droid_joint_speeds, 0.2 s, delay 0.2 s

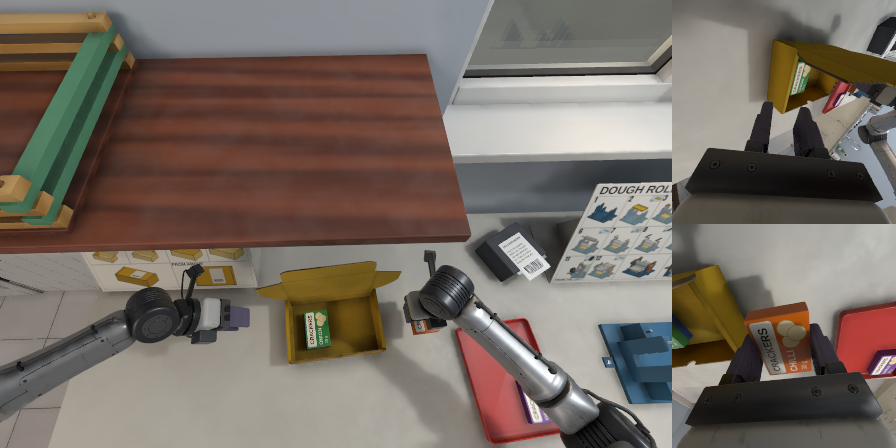R joints 13 33 -41 114 34 -100 40, 369 -197 120, 0 0 -100, 13 -99 0, 57. L joints 20 62 -58 118 77 -43 45, 344 210 158, 8 -64 -77, 10 -76 64, 28. Torso joints 517. Base. Head 0 63. Camera 223 0 846, 45 0 -89, 0 -100 0

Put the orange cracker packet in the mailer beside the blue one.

[0.11, -0.58, -0.32, -0.26, -0.33, -0.15, 0.25, 0.42, 0.00, -0.01, 0.00, 0.00, -0.01, 0.00, 0.01, 0.70, 0.000, 0.000, 0.000, 0.00, 0.00, 0.00]
